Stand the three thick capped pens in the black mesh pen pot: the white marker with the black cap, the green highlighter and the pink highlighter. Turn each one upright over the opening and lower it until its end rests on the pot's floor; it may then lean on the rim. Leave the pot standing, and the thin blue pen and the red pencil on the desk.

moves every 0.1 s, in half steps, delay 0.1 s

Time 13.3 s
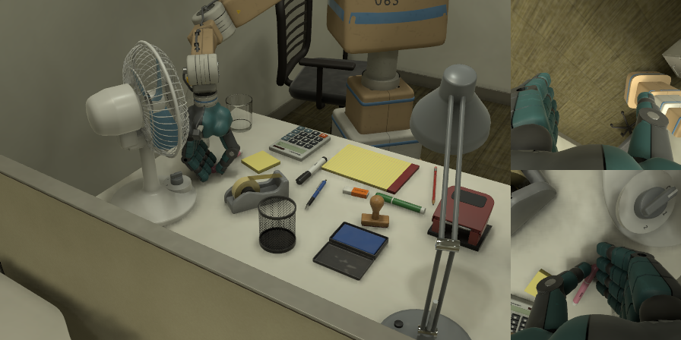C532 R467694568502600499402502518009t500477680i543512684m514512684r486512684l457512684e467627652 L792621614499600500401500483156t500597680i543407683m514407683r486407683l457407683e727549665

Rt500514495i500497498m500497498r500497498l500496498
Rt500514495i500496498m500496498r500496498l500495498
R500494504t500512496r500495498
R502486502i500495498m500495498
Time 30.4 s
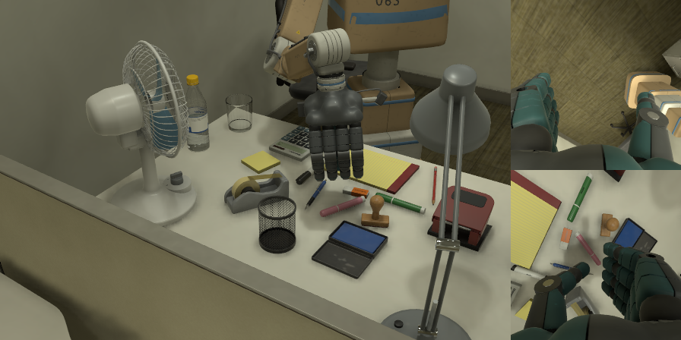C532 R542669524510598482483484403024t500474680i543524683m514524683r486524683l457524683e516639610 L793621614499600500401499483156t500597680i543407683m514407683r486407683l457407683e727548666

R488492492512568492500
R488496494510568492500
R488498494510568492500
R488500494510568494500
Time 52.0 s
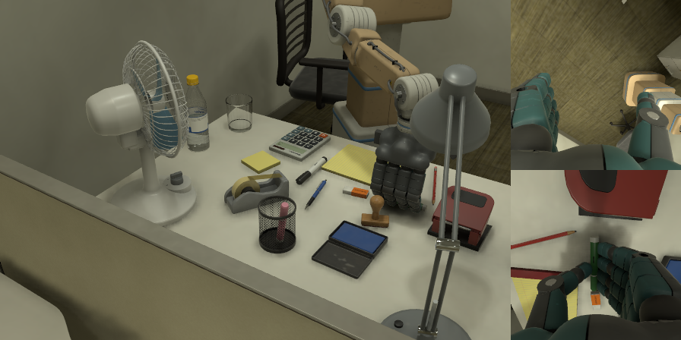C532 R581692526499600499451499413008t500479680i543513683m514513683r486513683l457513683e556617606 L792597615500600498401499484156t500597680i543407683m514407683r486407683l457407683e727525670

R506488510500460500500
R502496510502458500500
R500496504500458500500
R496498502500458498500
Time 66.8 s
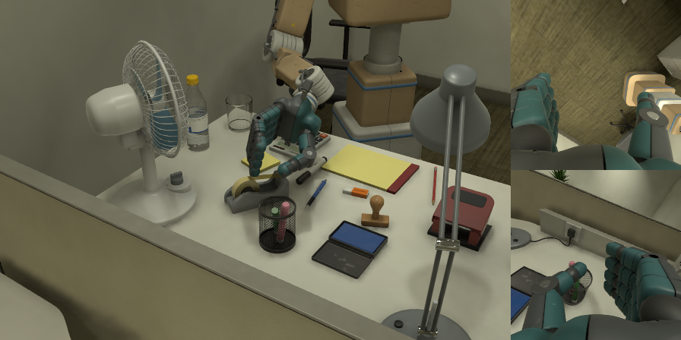C532 R505656508459524412410471533034t500469680i543529684m514529684r486529684l457529684e515647648 L792597615500600498401499484156t500597680i543407683m514407683r486407683l457407683e727526669

R500496504500500500500t500503500i500496500m500496500r500496500l500496500
R503496522504500496500t500502499i500498499m500498499r500498499l500498499
R508496542508502492500t500505499i500497499m500497499r500497499l500497499
R513496571513504484500t500501500i500499500m500499500r500499500l500499500
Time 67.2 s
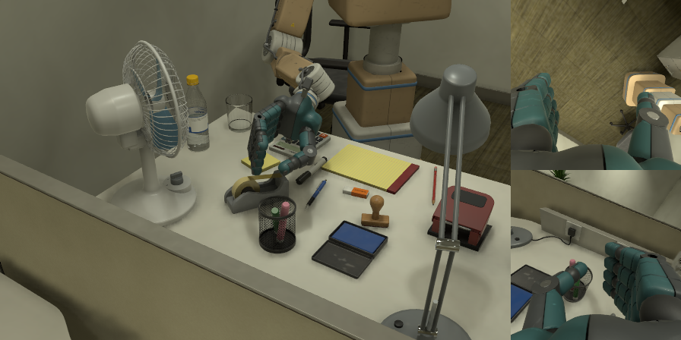C532 R506656511460527413410472533031t500470680i543526684m514526684r486526684l457526684e515647649 L792597615500600498401499484156t500597680i543407683m514407683r486407683l457407683e727526669

R523496591519504479500t500503500i500498500m500498500r500498500l500498500
R526500601527504473500t500501500
R530506601531506467500t500502500i500499500m500499500r500499500l500499500
R532512597535508465500t500505499i500498500m500498500r500498500l500498500
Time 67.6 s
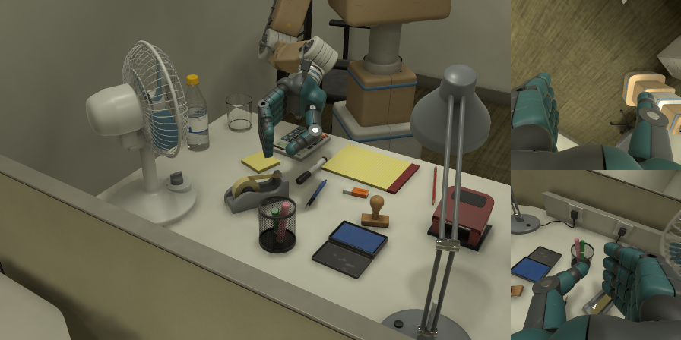C532 R511656531463547420407483532027t500472680i543525683m514525683r486525683l457525683e512650659 L792597615500600498401499484156t500597680i543407683m514407683r486407683l457407683e727526669

R532516591537510465500t500501500i500499500m500499500r500499500l500499500
R533520587541512464500
R531524581543514464500i500501500m500501500r500501500l500501500
R529530573547516464500t500499501
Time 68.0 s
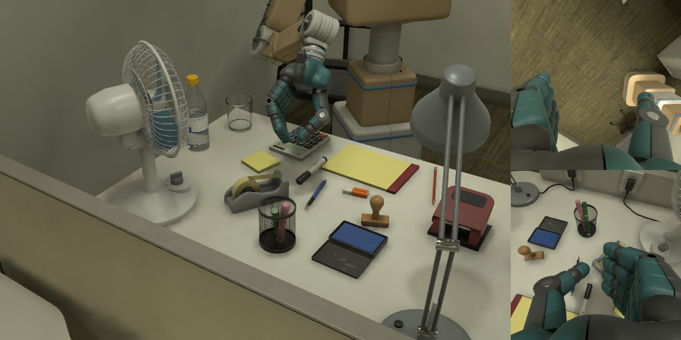C532 R519661551474575439407498537024t500474680i543524683m514524683r486524683l457524683e507648660 L792597615500600498401499484156t500597680i543407683m514407683r486407683l457407683e727526669

R528536563549516464500
R526548547551518464500
R523556531551520468500t500499500
R516562507545518472500
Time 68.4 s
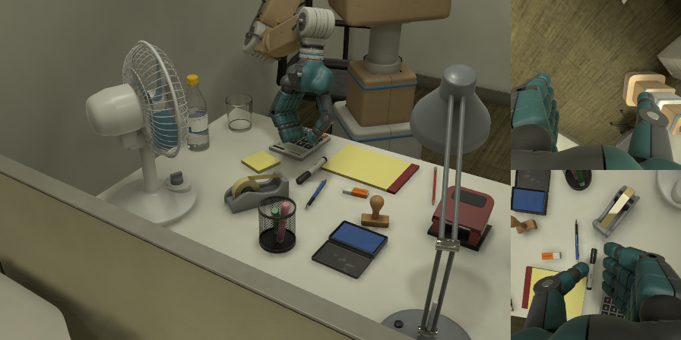C532 R526671563491595472413506549026t500473680i543525683m514525683r486525683l457525683e501643652 L792597615500600498401500484156t500597680i543407683m514407683r486407683l457407683e727526669

R509560486537514477500
R501546478525510487500
R499528482512504494500
R498512492504502496500
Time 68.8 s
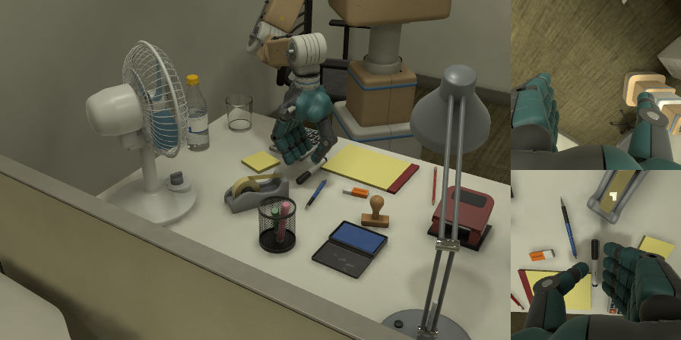C532 R528683561502600496419504558027t500472680i543525683m514525683r486525683l457525683e504639642 L792597615500600498401500484156t500597680i543407683m514407683r486407683l457407683e727526669

hold
hold
hold
L494496504
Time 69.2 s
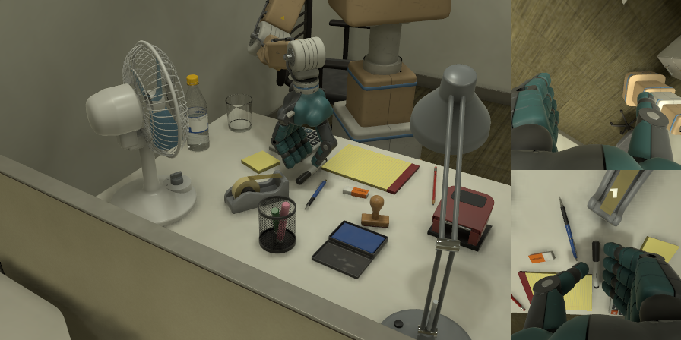C532 R528684560503600497419504559027t500472680i543525683m514525683r486525683l457525683e505639640 L792597615500600498401499484156t500597680i543407683m514407683r486407683l457407683e727525669

R498498500
R496506498
R494522496500498500500
R494536496500496500500
R494538496
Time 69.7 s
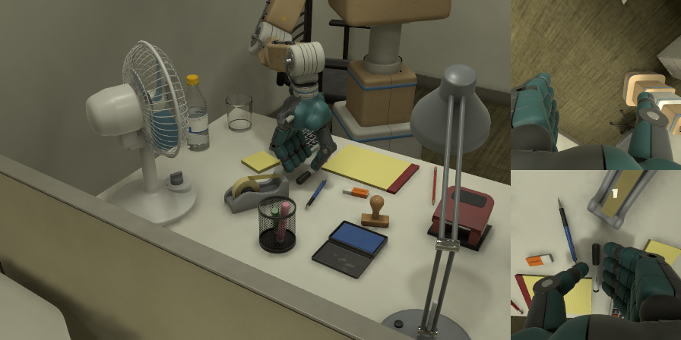C532 R528688559503600497418504558027t500472680i543525683m514525683r486525683l457525683e506639640 L792597615500600498401499484156t500597680i543407683m514407683r486407683l457407683e727526669

R496532498
R498522502
R498512502
R498502502
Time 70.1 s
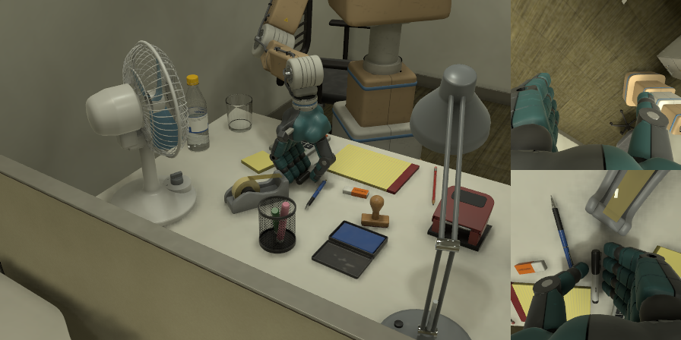C532 R527694558503600497418504557027t500472680i543525683m514525683r486525683l457525683e508640641 L792597615500600498401499484156t500597680i543407683m514407683r486407683l457407683e727525669

hold
hold
Rt500502500i500498500m500498500r500498500l500498500
Rt500505500i500496500m500496500r500496500l500496500
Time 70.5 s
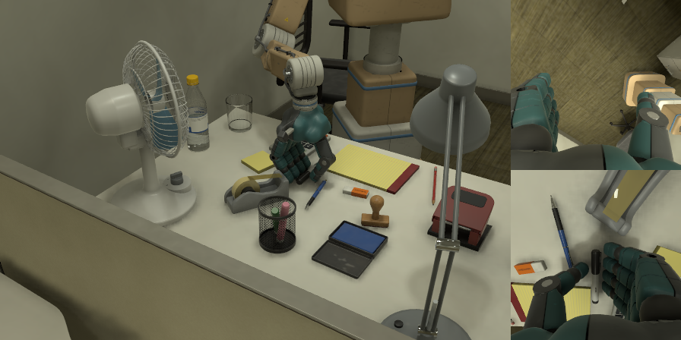C532 R527694558503600498418504557026t500472680i543524683m514524683r486524683l457524683e508640641 L792597615500600498401499484156t500597680i543407683m514407683r486407683l457407683e727526669

hold
Rt500505500i500496500m500496500r500496500l500496500
Rt500505500i500496500m500496500r500496500l500496500
Rt500505500i500496500m500496500r500496500l500496500
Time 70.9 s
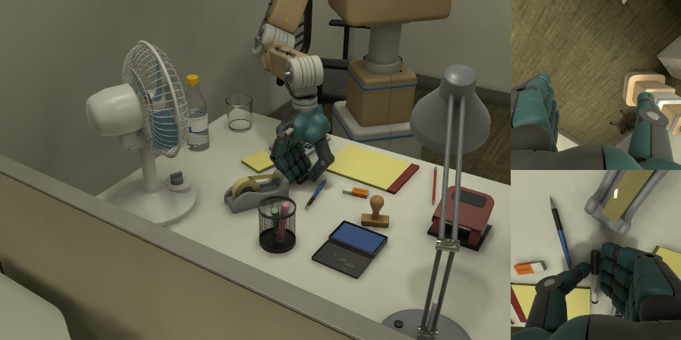C532 R527694558503600498418504557018t500477680i543521683m514521683r486521683l457521683e508640641 L792597615500600498401499484156t500597680i543407683m514407683r486407683l457407683e727526669

Ri500496500m500496500r500496500l500496500
Rt500499500i500496500m500501500r500496500l500496500
Ri500495500r500495500l500501500
Rl500501500
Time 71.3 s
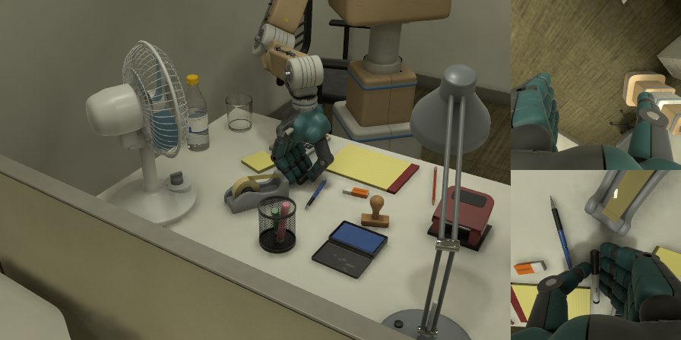C532 R527694558503600498418504557015t500478681i543518684m514518684r486518684l457518684e508640641 L792597615500600498401499484156t500597680i543407683m514407683r486407683l457407683e727526669

Ri500495500r500495500
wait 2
Ri500495500r500495500
hold
Rt500503499i500499500m500499500r500499500l500499500
Rt500508497i500497499m500497499r500497499l500497499
Rt500512495i500495498m500495498r500495498l500495498
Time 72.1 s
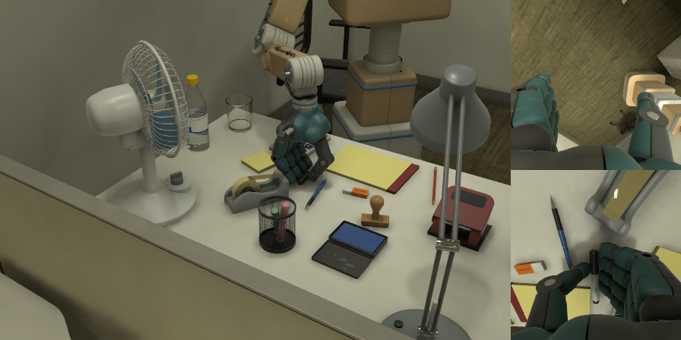C532 R527694558503600498418504557015t500477680i543517684m514518684r486517684l457518684e508640641 L792597615500600498401499484156t500597680i543407683m514407683r486407683l457407683e727526669

Rt500512495i500494498r500494498
Rt500511496m500494498l500494498
hold
hold
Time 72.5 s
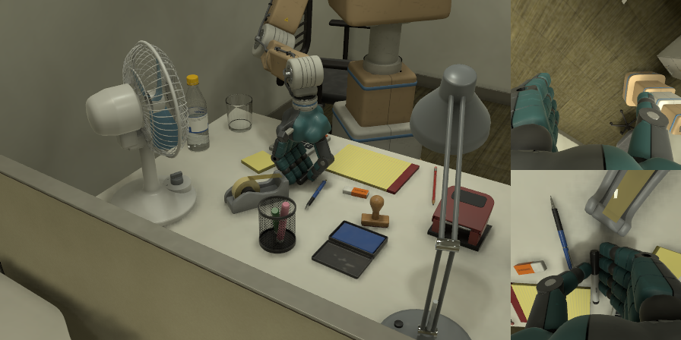C532 R527694558503600498418504557012t500479679i543517683m514517683r486517683l457517683e508640641 L792597615500600498401500484156t500597680i543407683m514407683r486407683l457407683e727526669

R494492506498506500500
R488484510498514500500
R475482515500528500500
R467486519500538498500
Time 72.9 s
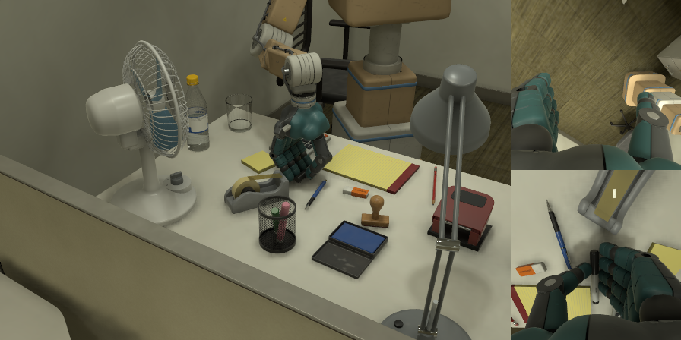C532 R526692559503600497423504563012t500479679i543517683m514517683r486517683l457517683e507640642 L792597615500600498401499484156t500597680i543407683m514407683r486407683l457407683e727526669

R465496519498538498500
R469504519500534500500
R479510513500524500500
R488510508500514500500
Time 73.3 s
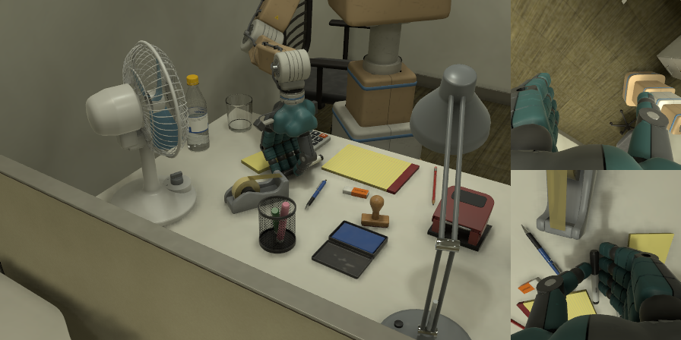C532 R519693563502600496442504582012t500479679i543517683m514517683r486517683l457517683e500639646 L792597615500600498401499484156t500597680i543407683m514407683r486407683l457407683e727526669

R494508506
hold
R498498502
hold
Rt500507498i500497499m500496499r500496499l500496499
R498496502t500502500i500499500m500499500r500499500l500499500
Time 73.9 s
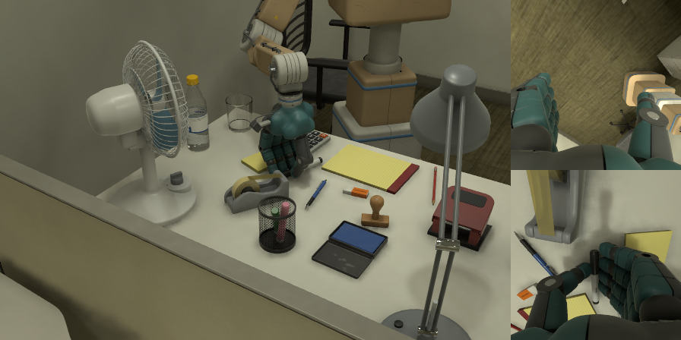C532 R518694564502600496446504584012t500479679i543517683m514517683r486516683l457516683e500639647 L792597615500600498401499484156t500597680i543407683m514407683r486407683l457407683e727526669

Rt500499500i500501500m500501500r500501500l500501500
Rt500499500i500501500m500501500r500501500l500501500
Rt500498500i500502500m500502500r500502500l500502500
Rt500498500i500503500m500503500r500503500l500503500
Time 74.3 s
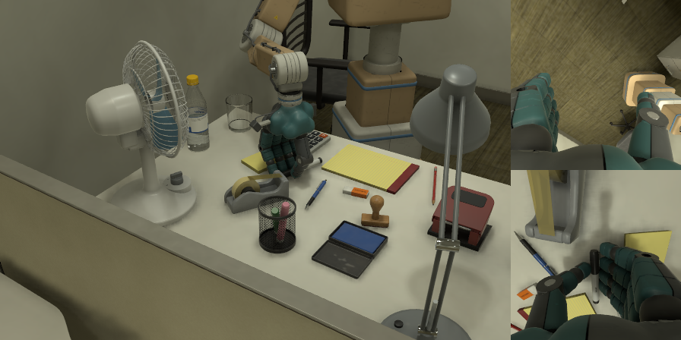C532 R518694564502600496446504584015t500477680i543518684m514518684r486518684l457518684e500639647 L792597615500600498401499484156t500597680i543407683m514407683r486407683l457407683e727526669

R498496500t500494500i500507500m500508500r500507500l500507500
R496494498500494500500t500494500i500507500r500507500l500507500
R492494496500486500500t500496500
R488494492500478500500
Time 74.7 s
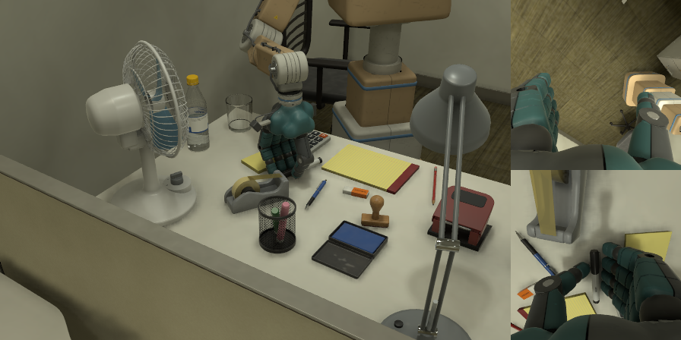C532 R518694563502600496444504583024t500474680i543523684m514523684r486523684l457523684e500639647 L792597615500600498401499484156t500597680i543407683m514407683r486407683l457407683e727526669

R484496489500472500500t500499500
R484496489502468500500
R484498489502468500500t500499500
R486498487500468502500
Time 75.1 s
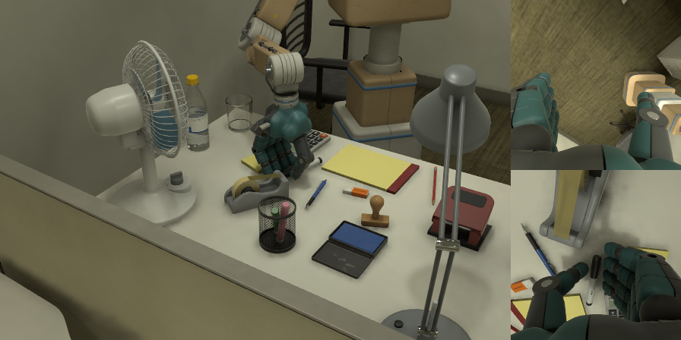C532 R515693561502600497429503570028t500472680i543526684m514526684r486526684l457526684e499637644 L792597615500600498401499484156t500597680i543407683m514407683r486407683l457407683e727526669

R486502489500470502500
R490504494500480500500
R492506498500490500500
R496504500
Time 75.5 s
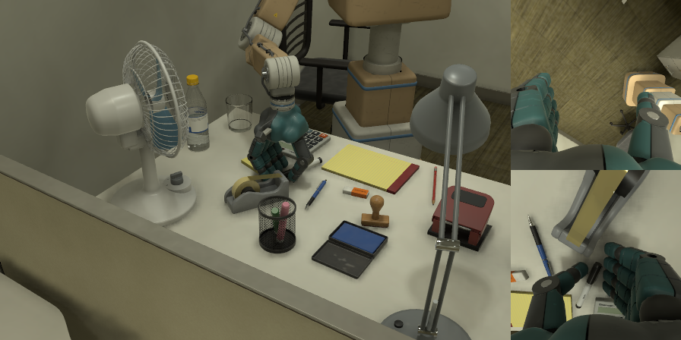C532 R513694558502600499415502553029t500471680i543526684m514526684r486526684l457526684e499636642 L792597615500600498401499484156t500597680i543407683m514407683r486407683l457407683e727526669

hold
hold
hold
R496502500t500504500i500495500m500495500r500495500l500495500
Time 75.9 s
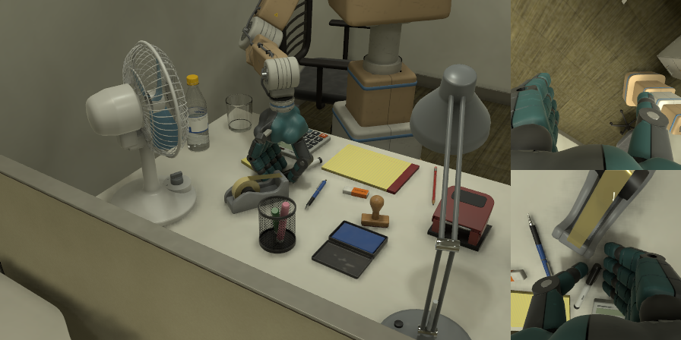C532 R513694558502600499415502552029t500471680i543526684m514526684r486526684l457526684e499636641 L792597615500600498401499484156t500597680i543407683m514407683r486407683l457407683e727526669

R496502500498500498500
Rt500504500i500495500m500495500r500495500l500495500
Rt500504500i500495500m500495500r500495500l500495500
Rt500504500i500495500m500495500r500495500l500495500
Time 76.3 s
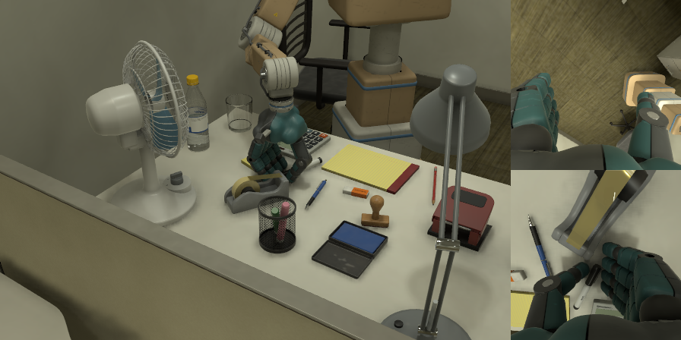C532 R512694558502600499414502552022t500474680i543522683m514522683r486522683l457522683e499636641 L792597615500600498401499484156t500597680i543407683m514407683r486407683l457407683e727526669

Rt500504500i500495500m500495500r500495500l500495500
Rt500504500i500495500m500495500r500495500l500495500
Rt500504500i500495500m500495500r500495500l500495500
Rt500499500i500495500m500495500r500501500l500495500
